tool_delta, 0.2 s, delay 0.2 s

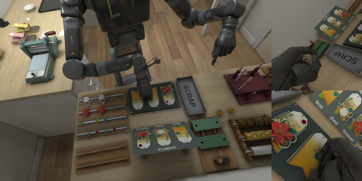R 0 743 406, -2 100 8, 30 9 -95, 15, tips 17 26 106, 17 68 107, 6 43 75, -10 40 66, -22 39 60. L 358 585 515, -9 96 -26, 29 28 91, 0, tips 33 -78 94, 29 -110 122, 6 -40 64, -10 -38 59, -22 -38 55. Base. Camera 747, -8 86 50, 100 9 0

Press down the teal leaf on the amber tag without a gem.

R499500506500500500501t500500500i499502502m500500500r500500500l500500500 L500500500t500500500i500500500m500500500r500500500l500500500 B500500500
